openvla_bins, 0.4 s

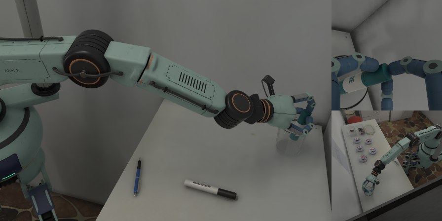R 388 5 887, 91 3 41, 40 15 -90, 18, tips 0 -21 132, 8 5 132, -17 10 132. Camera 671, 0 -81 -59

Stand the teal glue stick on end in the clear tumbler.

129 145 139 129 132 129 5 128 128 128 128 128 128 127 129 129
